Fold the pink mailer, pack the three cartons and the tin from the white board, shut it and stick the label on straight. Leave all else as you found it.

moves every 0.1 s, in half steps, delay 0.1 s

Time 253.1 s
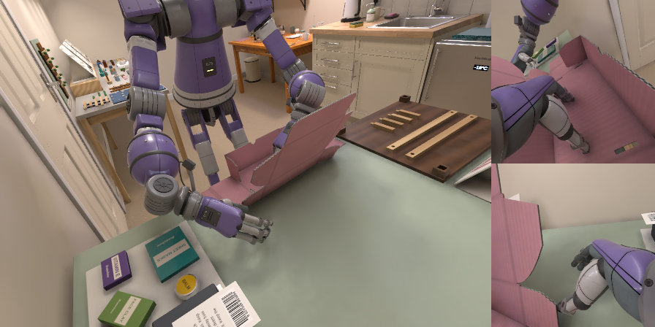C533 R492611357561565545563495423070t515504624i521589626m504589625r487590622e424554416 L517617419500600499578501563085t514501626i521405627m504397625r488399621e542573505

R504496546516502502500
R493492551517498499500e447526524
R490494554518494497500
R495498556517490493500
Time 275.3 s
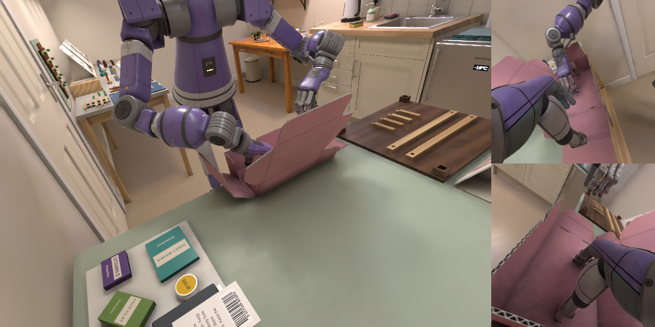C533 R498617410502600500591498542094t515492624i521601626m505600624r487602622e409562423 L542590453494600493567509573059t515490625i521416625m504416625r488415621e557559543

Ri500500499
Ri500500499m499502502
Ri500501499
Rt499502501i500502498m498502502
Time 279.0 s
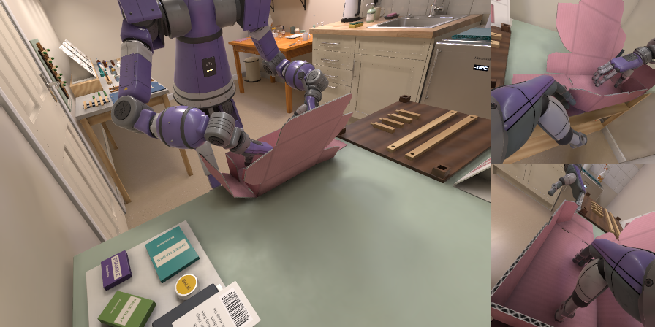C533 R498617409503600500591497542094t515492624i521601626m504601626r487602622e408563424 L531610460423560478463486592059t515490625i521417626m504416625r488415621e526572558

Rm498504500 L477504449490488498500
L465504452488488498500i500498500e452522479
L458504461491490499500i500497500e447520483
Rm499504501 L450504469493492503500
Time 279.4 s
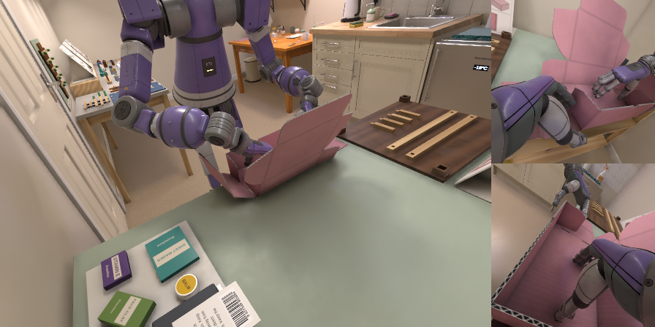C533 R498617409502600500591498542094t515492624i521601626m504601625r487602622e409563424 L527611449427559467454493589058t515490625i521417625m504416625r488415621e519576553

L459504480
L479502491
hold
Rt499502501m498503501
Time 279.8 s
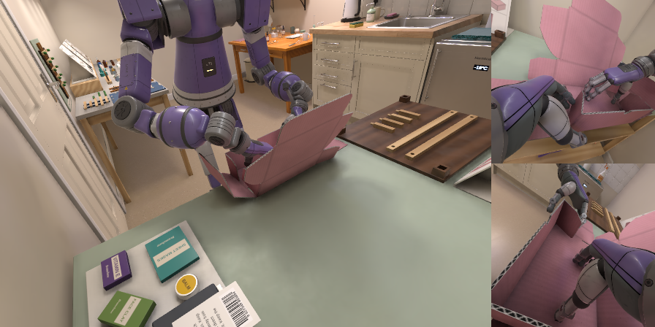C533 R498617409502600500591498542094t515492624i521601626m504602625r487602622e409563423 L519611444427557462451496587060t515490625i521415625m504416625r488415621e512579551

L499502498i500501500
L499502498500500500500t500496500i500505500m500506500r500506500
L498502496t500490500i500511500m500511500r500511500
L498502496t500490500i500512500m500512500r500512500
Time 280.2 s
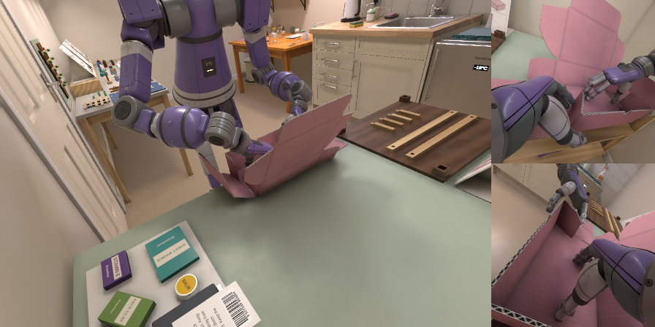C533 R498617409502600500591498542094t515493624i521601626m504602625r487602622e409563423 L518611444427557462451496587058t515489625i521415625m504417625r488416621e511579551

L498502494t500489500i500512500m500512500r500512500
L498502494t500490500i500512500m500505500r500505500
L496502495t500501500i500498500m500505500r500505500
Lt501490498i500504499m500502499r500504500
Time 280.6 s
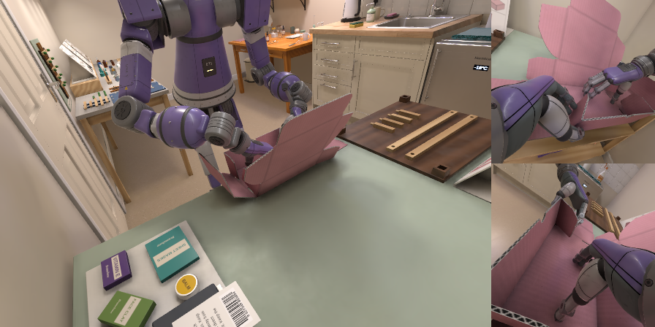C533 R498617409502600500591498542094t515493624i521601626m504602625r487602622e409563423 L518612444427557462451496587034t515479625i521429626m504432625r488431621e511579551

L497500497t502479494i500509497m500505498
Rm498503501 L497500497t502476493i500514497m500505498
L497500497t502477492i500515496m500507498r500501500
Rt499501500 L498500496t503484495i500512497m500506499r500505500
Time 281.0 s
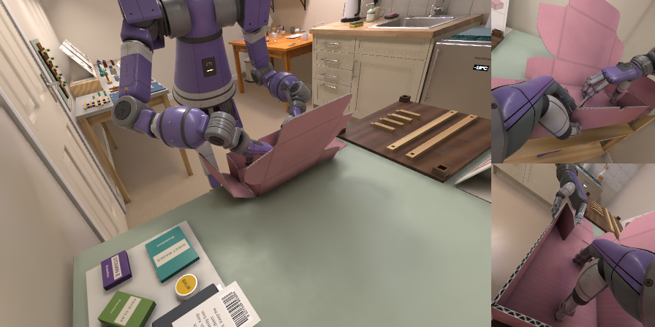C533 R498617409503600500591498542094t515493625i521601626m503602625r487602622e409563423 L517612444427557462451496587016t514467622i521436624m504436624r488434621e510579551

Rm500502501 L498500496t503490497i500507498r500506500
Rm501502501 L497500497t503497500i500502500m500502501r500506500
Lt503500501i500499501r500504500
Rm502502501 L497500497t502502501i500498501m500500501r500503500
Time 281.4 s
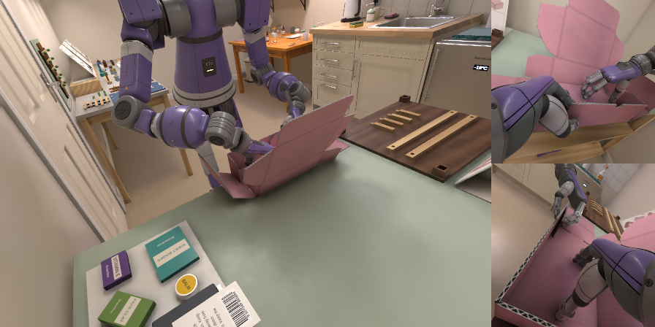C533 R498617409502600500591498541094t515493624i521601626m502602625r487602622e409563423 L516612444427557462451496587004t514461621i521443623m504442623r488440621e510579551

Rt498501500 L497502497t501503502r500503500
Rm502501501 Lt500504502i500498501m500499501
Lt500503501
Li500499501r500501500
